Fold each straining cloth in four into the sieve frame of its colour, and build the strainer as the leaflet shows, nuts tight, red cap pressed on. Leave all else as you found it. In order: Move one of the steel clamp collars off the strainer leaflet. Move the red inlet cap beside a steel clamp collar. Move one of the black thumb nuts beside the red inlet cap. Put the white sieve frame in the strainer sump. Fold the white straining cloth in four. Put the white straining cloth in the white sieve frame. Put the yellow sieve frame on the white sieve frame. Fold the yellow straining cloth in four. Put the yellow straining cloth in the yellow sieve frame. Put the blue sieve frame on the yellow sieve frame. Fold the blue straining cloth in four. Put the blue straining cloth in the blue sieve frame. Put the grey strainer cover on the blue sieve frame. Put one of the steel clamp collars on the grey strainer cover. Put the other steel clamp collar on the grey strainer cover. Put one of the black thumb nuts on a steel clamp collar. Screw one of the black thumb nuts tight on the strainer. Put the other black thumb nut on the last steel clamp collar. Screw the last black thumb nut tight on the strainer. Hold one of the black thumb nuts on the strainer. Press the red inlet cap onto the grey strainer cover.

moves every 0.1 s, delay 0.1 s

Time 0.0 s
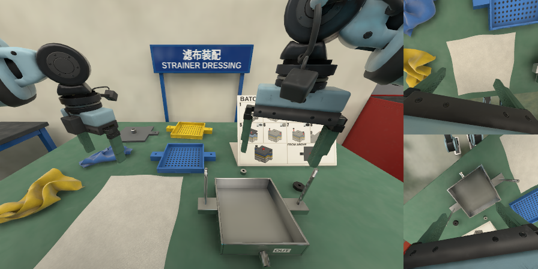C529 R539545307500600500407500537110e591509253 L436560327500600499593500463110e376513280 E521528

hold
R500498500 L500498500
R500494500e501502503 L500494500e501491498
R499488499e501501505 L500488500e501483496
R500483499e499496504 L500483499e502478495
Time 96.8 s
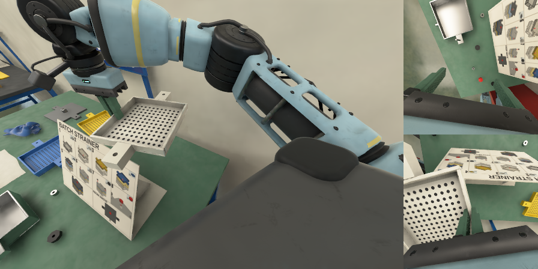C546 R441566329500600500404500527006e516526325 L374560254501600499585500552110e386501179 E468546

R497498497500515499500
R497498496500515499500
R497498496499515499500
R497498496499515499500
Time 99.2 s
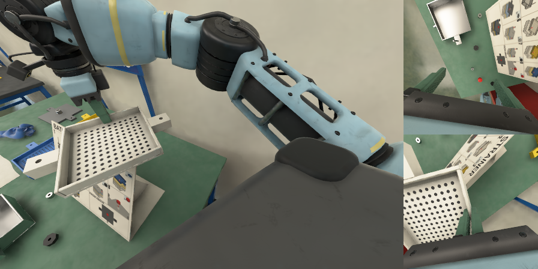C546 R436565324501600500447501585006e515523319 L374560254501600499585500552110e386500180 E468546

B482507447
B485505457
B491503474
B494502490
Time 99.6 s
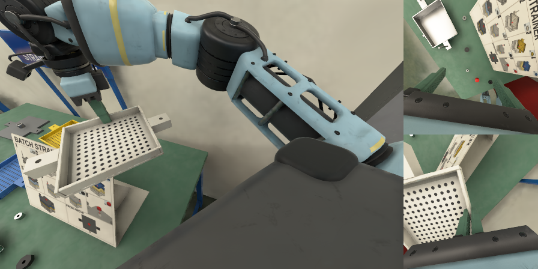C546 R436565324500600500447500585006e512523321 L374559254500600499585500552110e386501179 E468546

B486503493
B471505486
B458508479
B452510476
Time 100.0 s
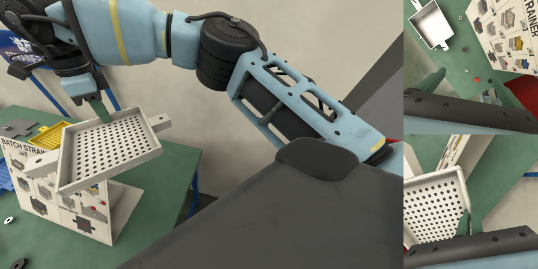C547 R437566324501600499447501585006e513523319 L375560254501600498585500552110e387500177 E468546

B453510476
B463507480
B479504488
B491503496
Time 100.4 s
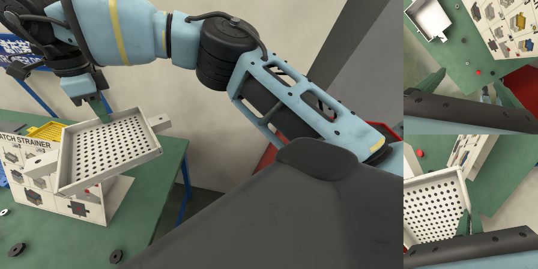C546 R436565324500600500447500585006e512523322 L374559254500600500585500552110e386501179 E468546

B488506497
B475512494
B462519490
B454523488
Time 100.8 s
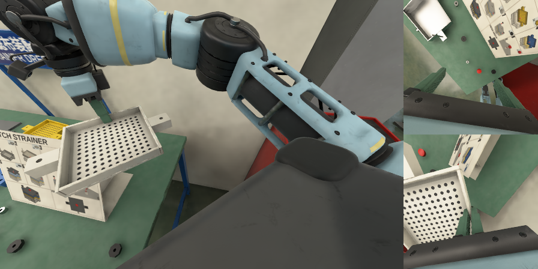C547 R437566324501600499447501585006e513523316 L374560254501600498585500552110e387500174 E468546

B452524487
B457521488
B468515491
B483508496
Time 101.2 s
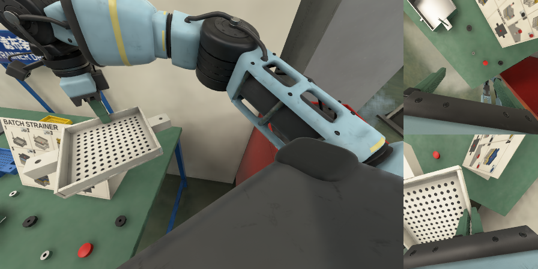C546 R436565324500600500447500585006e512523320 L374560254501600500585500552110e386501178 E468546

hold
hold
hold
hold
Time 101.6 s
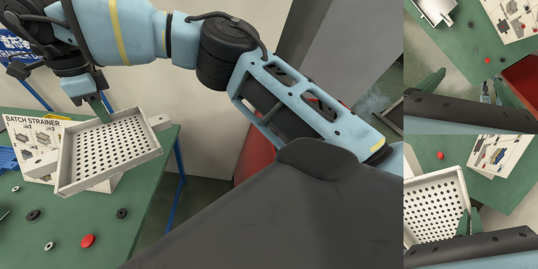C546 R436565324500600500447501585006e512523320 L374560254501600499585500552110e386500178 E468546

hold
hold
hold
hold
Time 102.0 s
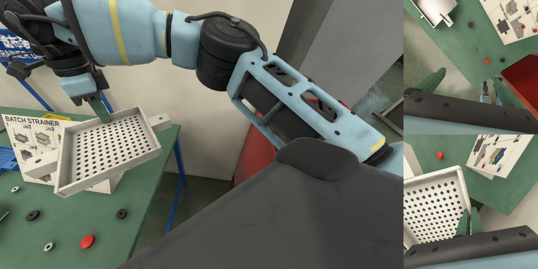C546 R436565324500600500447500585006e512523321 L374559254500600499585500552110e386501179 E468546

hold
hold
B498502498
R500499500 B491506492
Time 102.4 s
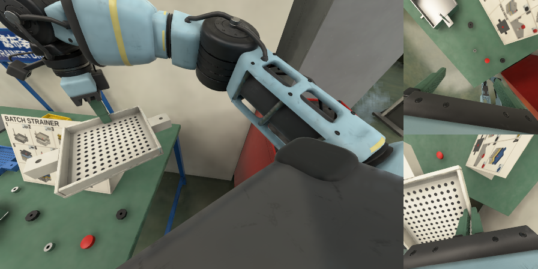C546 R436565324500600500447500585006e512523321 L374560254500600499585500552110e386500178 E468546

B480513483
B470521474
B463528467
B457532462
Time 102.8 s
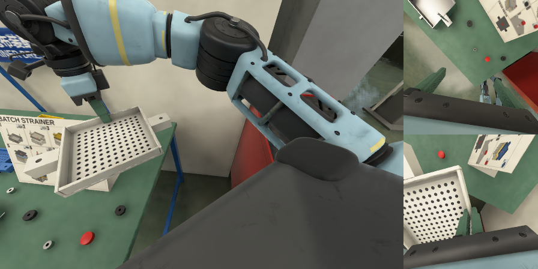C546 R436565324500600499447501585006e513523317 L374559254500600499585500552110e385500177 E468546

B454534458
B453535457
B454534458
B457532461
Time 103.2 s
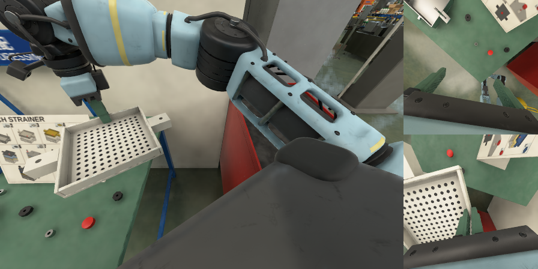C546 R436565324500600500447500585006e513523318 L374560254500600499585500552110e385500177 E468546

B462528466
B469522473
B479515481
B489508490
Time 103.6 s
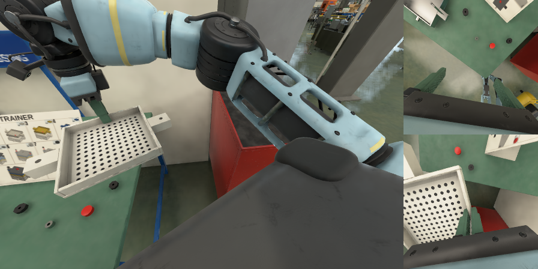C546 R436565325500600500447500585006e512523322 L374560254501600499585500552110e386501179 E468546

B497503496
B500503498
B498507495
B496513492
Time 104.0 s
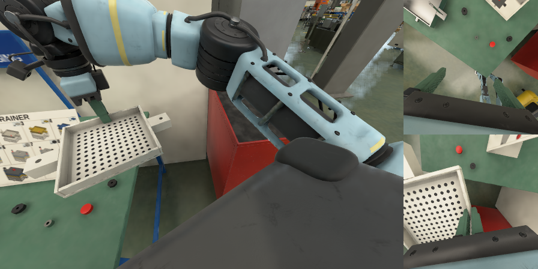C546 R436565324500600500447500585006e512523320 L374560254500600499585500552110e386500178 E468546

B494518490
B492522488
B491525485
B491528483
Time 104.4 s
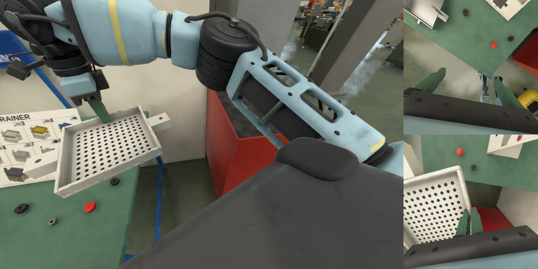C546 R436565324500600500447500585006e512523319 L374560254500600499585500552110e385500178 E468546

B491531481
B490534480
B489536479
B489537478
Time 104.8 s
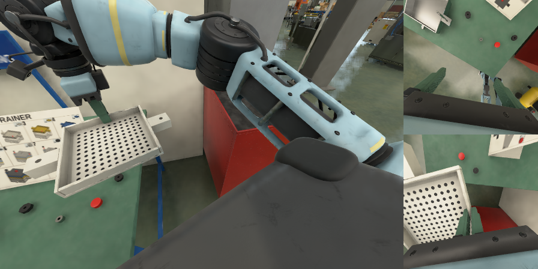C546 R436565324500600500447500585006e512523321 L374559254500600499585500552110e386500178 E468546

B489537477
B488538477
B488538478
B489537478
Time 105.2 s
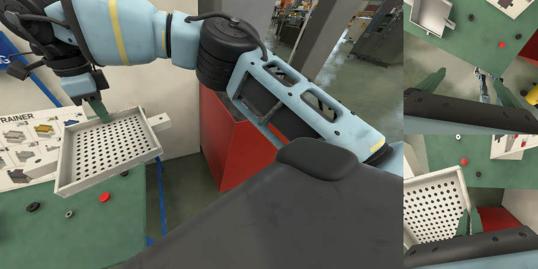C546 R436565324500600500447500585006e512523321 L374560254500600499585500552110e386500178 E468546

B490535479
B490533480
B490531481
B491529483
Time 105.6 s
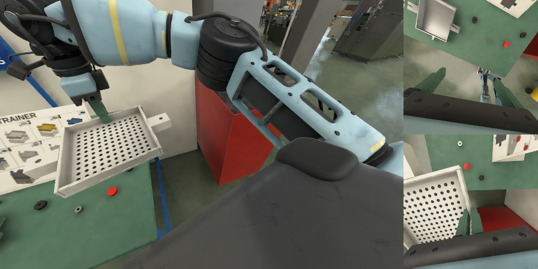C546 R436565324500600500447500585006e512523321 L374560254501600499585500552110e386500179 E468546

B492526485
B493522487
B494518489
B496513492
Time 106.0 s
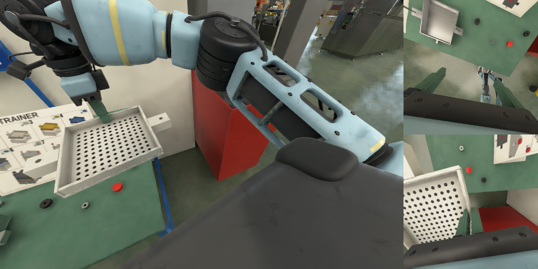C546 R436565324500600500447500585006e512523321 L374560254501600499585500552110e386501179 E468546

B497509494
B499505497
hold
B500501500
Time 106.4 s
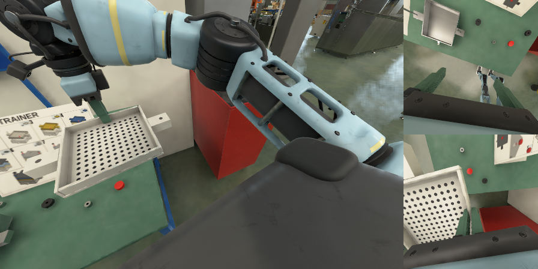C546 R436565324500600500447500585006e512523321 L374560254501600499585500552110e386501179 E468546

B500503500
B500505499
B500507499
B500509499
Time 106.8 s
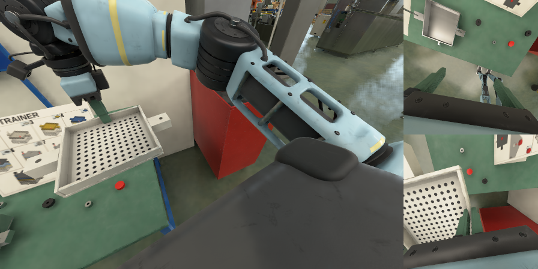C546 R436565324500600500447500585006e511523321 L374560254500600499585500552110e385500178 E468546

B501510500
B501512499
B501513499
B500515499
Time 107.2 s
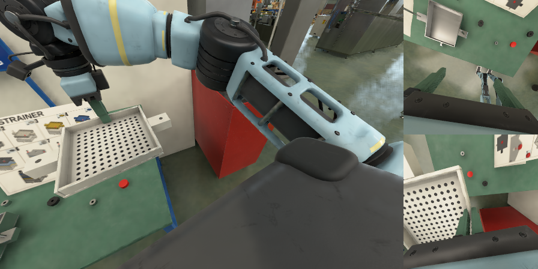C546 R436565324500600500447500585006e512523321 L374559254500600499585500552110e386500178 E468546

B500516499
B501518498
B501519498
B501520498
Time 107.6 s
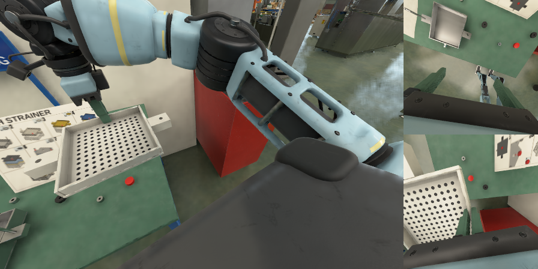C546 R436565324500600500447500585006e512523321 L374559254500600499585500552110e386501179 E468546

B501522499
B502524498
B502525498
B501526498
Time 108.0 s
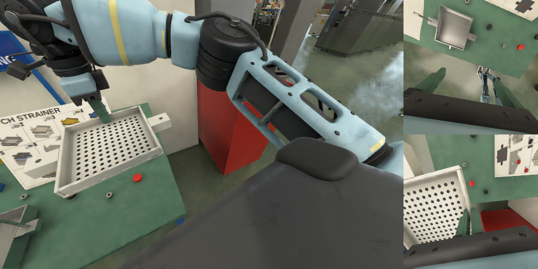C546 R436565324500600500447500585006e512523321 L374559254500600499585500552110e386500178 E468546

B501527498
B501529498
B502530497
B502531497
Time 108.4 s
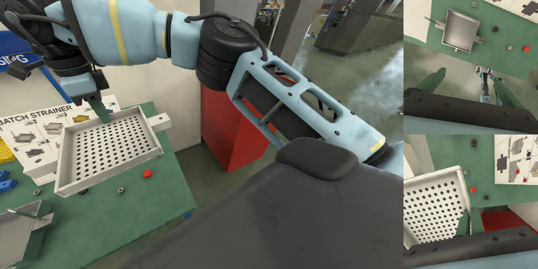C546 R436565324500600500447500585006e512523321 L374559254500600499585500552110e386500178 E468546

B502532497
B502533498
B502534498
B501535497
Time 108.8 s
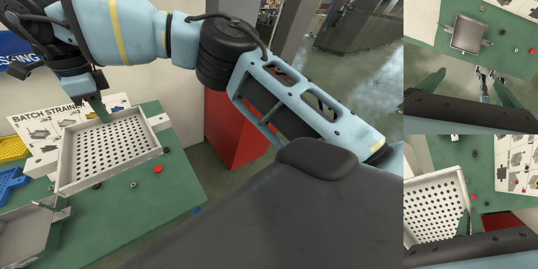C546 R436565324500600500447500585006e510523320 L374560254500600499585500552110e384500178 E468546

B501536497
B502537497
B502537497
B502538497
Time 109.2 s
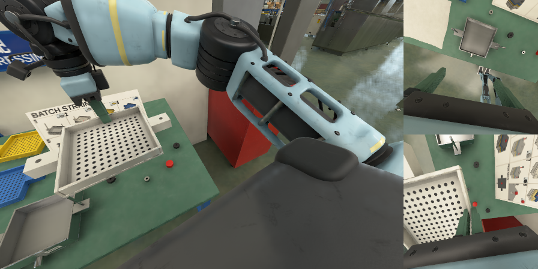C546 R436565324500600500447500585006e510523320 L374560254500600499585500552110e384501178 E468546

B502538497
B502539497
B502540497
B503540496
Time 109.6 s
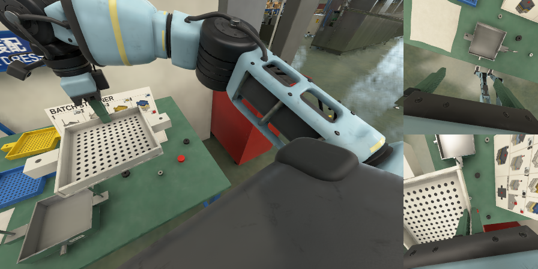C546 R436565324500600500447500585006e510523320 L374560254500600499585500552110e384500177 E468546

B503540496
B502541497
B502541497
B502541497
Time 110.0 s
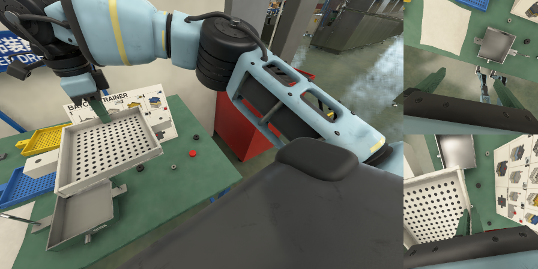C546 R436565324500600500447501585006e512523320 L374560254500600499585500552110e386500178 E468546

B502541497
B502541496
B502540496
B502540497
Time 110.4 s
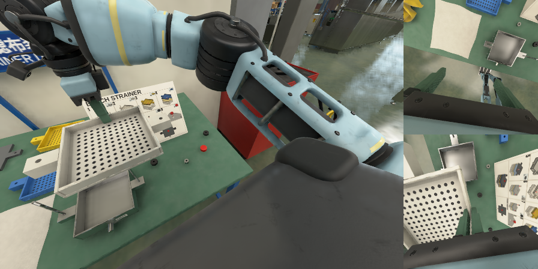C546 R436565324500600500447500585006e510523320 L374560254501600499585500552110e384501177 E468546

B502541497
B502541497
B502540497
B503539497
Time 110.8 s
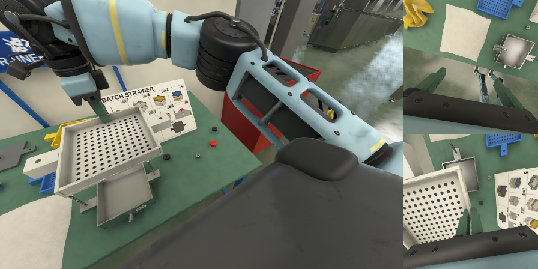C546 R436565324500600500447500585006e512523321 L374560254500600499585500552110e386500178 E468546

B503539496
B502538497
B502538497
B502537497
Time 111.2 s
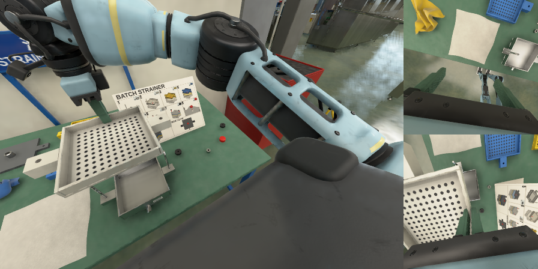C546 R436565324500600500447501585006e510523320 L374560254501600499585500552110e384500177 E468546

B502537497
B502536497
B502535497
B501533497
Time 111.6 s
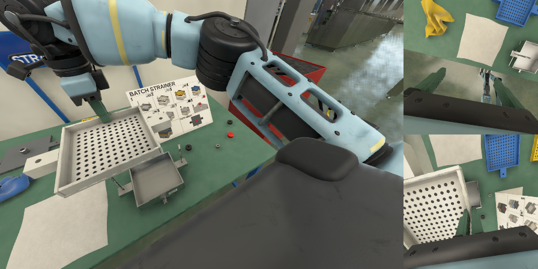C546 R436565324500600500447500585006e512523321 L374560254501600499585500552110e386501178 E468546

B501532497
B502532498
B502531498
B502530498
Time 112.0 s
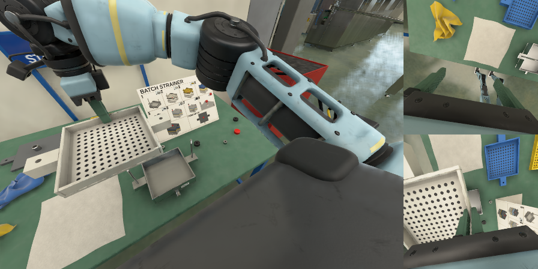C546 R436565324500600500447500585006e512523321 L374559254500600499585500552110e386501178 E468546

B501529497
B501527497
B501525498
B501524499
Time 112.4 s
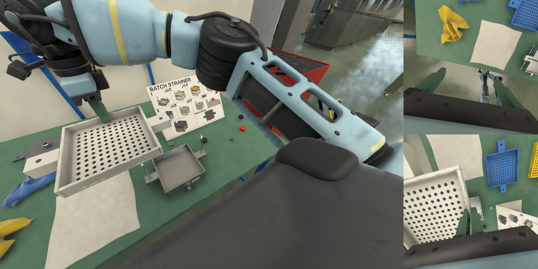C546 R436565324500600500447500585006e511523320 L374560254501600499585500552110e385501178 E468546

B501524498
B502522498
B502520498
B501519499
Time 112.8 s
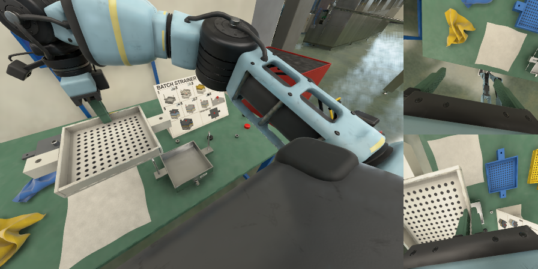C546 R436565324500600500447500585006e511523321 L374560254501600499585500552110e385501178 E468546

B500518499
B501516499
B501514498
B501513499
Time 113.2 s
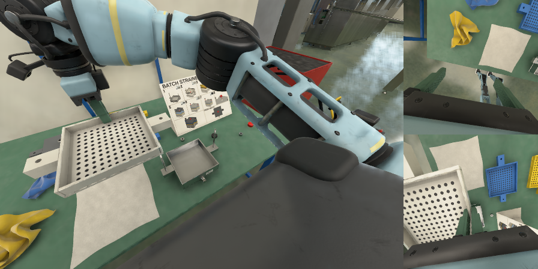C546 R436565325500600500447500585006e511523321 L374560254501600499585500552110e385501179 E468546

B500511499
B500509499
B500508499
B501506500
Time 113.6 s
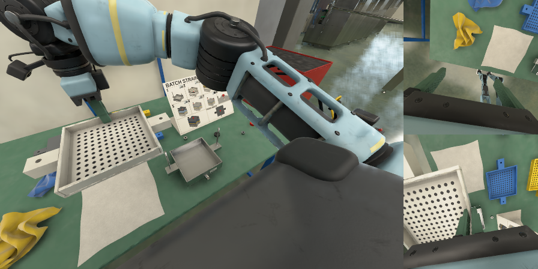C546 R436565324500600500447501585006e512523321 L374560254501600499585500552110e386501178 E468546

B501504500
B500503500
hold
hold
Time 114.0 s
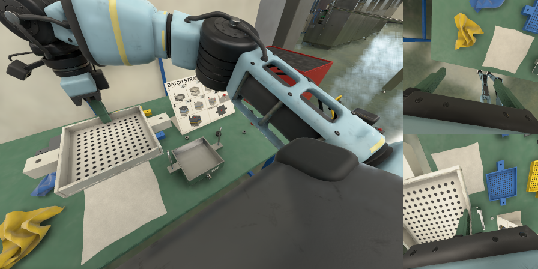C546 R436565324500600500447501585006e512523320 L374560254501600499585500552110e386500178 E468546

hold
hold
hold
hold
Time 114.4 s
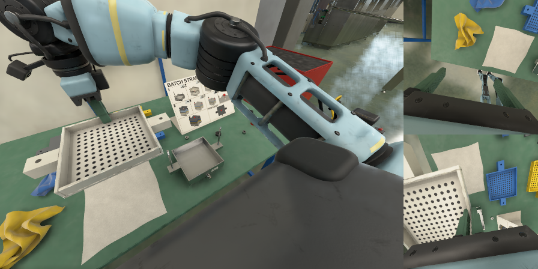C546 R436565324500600500447500585006e512523321 L374560254501600499585500552110e386500178 E468546

hold
E507502
R500499500 E530508
E561517
E589524
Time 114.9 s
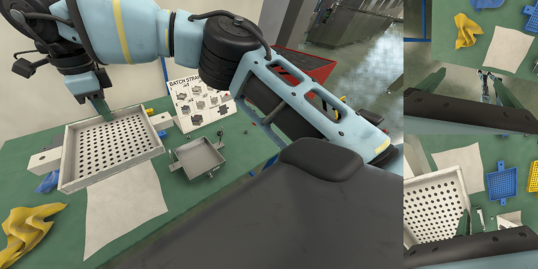C547 R440565327500600500450500587006e515523320 L375559259500600499587500549110e384500183 E470546

E602528
E593525
E565518
hold
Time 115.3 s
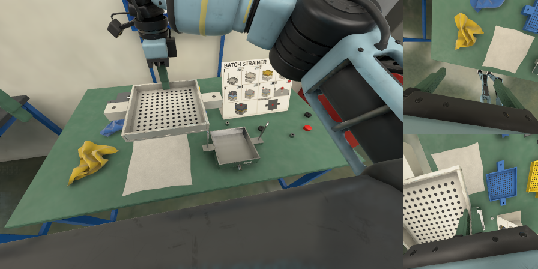C554 R485563345500600500492500600006e551521308 L398557311500600499600500508110e374498238 E495553

hold
hold
hold
hold
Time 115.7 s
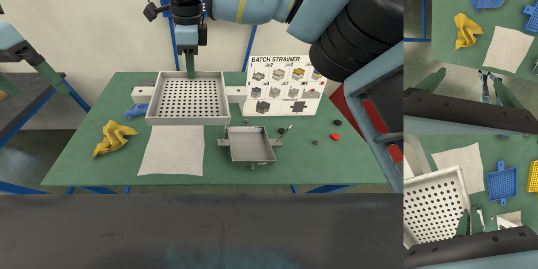C555 R494562346500600500499500600006e557521304 L405557319500600499600500500110e375498248 E500554

hold
R505501500
R510503501
R516505502
R521506503
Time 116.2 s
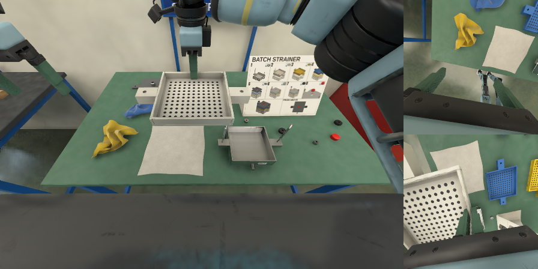C555 R497563347500600500499500600006e559521304 L405557319500600499600500500110e375498248 E500554

R525508504
R528509505
R529510505
R529510504
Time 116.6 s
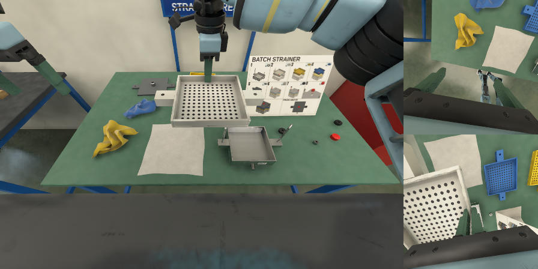C555 R508568349500600500499500600006e569523305 L405557319500600499600500500110e375498248 E500554

R529510504
R529510504
R530510505
R530509505
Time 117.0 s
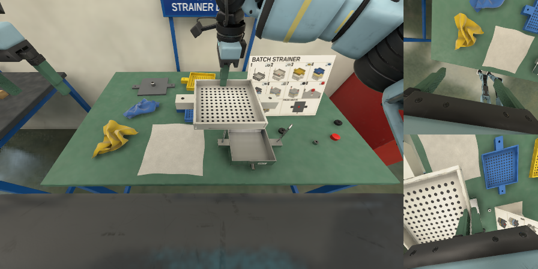C555 R521573351500600500499500600006e580526304 L405557319500600499600500500110e375498248 E500554

R529509504498501500500
R529510504
R529510505
R529510505
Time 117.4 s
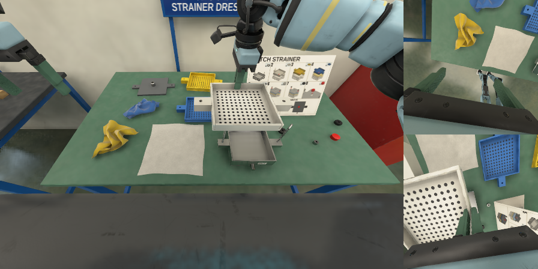C555 R536578353500600499500501600006e592530302 L405557319500600499600500500110e375498248 E500554

R528510504
R528512504
R525515503e516505493
R522518502
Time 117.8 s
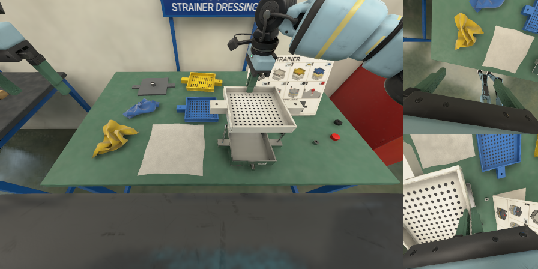C555 R546583355500600499500501600006e598533300 L405557319500600499600500500110e375498248 E500554

R519521501
R516524501
R513521501
R509518500
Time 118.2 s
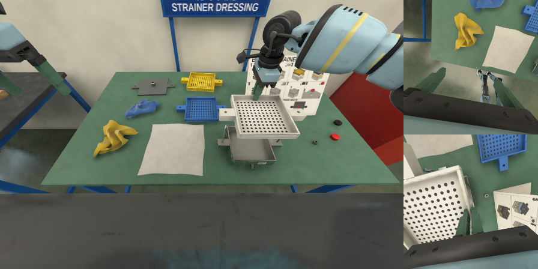C555 R554593356500600499500501600006e603537298 L405557319500600499600500500110e375498248 E500554

R507513499
R504507499
R502502499
hold
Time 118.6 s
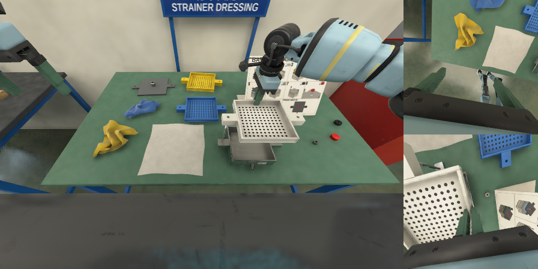C555 R557598356500600499500501600006e606540297 L405557319500600499600500500110e375498248 E500554

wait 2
R500500500
R499501499
R499502499
R500502499
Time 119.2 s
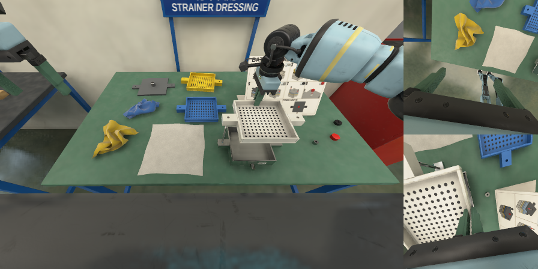C555 R557599356500600499500501600006e606540297 L405557319500600499600500500110e375498248 E500554

R500502499
R500501498
R500500499
hold
